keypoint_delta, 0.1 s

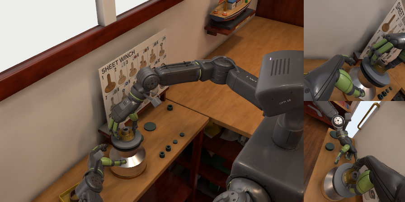R -100 805 865, 1 100 1, -89 1 -45, 46, tips 17 14 125, 23 75 125, 6 74 125, -10 42 56, -22 42 51. L -144 873 817, 62 42 66, 73 -2 -68, 88, tips 15 4 124, 24 -98 125, 6 -99 125, -10 -40 66, -22 -39 59. Base. Camera 979, 0 61 79, 100 0 0

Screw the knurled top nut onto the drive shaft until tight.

R498500501488501493514500505t501532492i499485497m500489497r500500500l501499500 L500500500503500496496500503t500501500i500499500m500500500r500500500l501500500 B500500500
